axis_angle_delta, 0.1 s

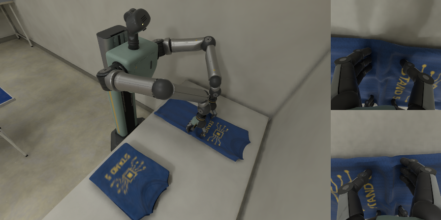R 576 -12 21, -1 -1 -100, -100 -1 1, 66, tips 0 -42 145, 23 41 147, 0 41 147, -23 41 147. L 575 177 22, 1 1 -100, 100 0 1, 66, tips 0 43 145, 23 -41 147, 0 -41 147, -23 -41 147. Base. Camera 709 -708 942, -33 59 -74, 83 55 7

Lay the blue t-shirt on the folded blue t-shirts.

right position: 0.0 0.0 -0.3; gripper: 6.5; thumb: 0.0 0.1 0.1; index: 0.0 -0.1 -0.1; middle: 0.0 -0.2 0.0; ring: 0.0 -0.1 0.0
left position: 0.0 0.0 -0.2; gripper: 6.5; thumb: 0.0 -0.1 0.0; index: 0.0 0.1 0.0; middle: 0.0 0.1 0.0; ring: 0.0 0.1 0.0
base: 0.0 0.0 0.0
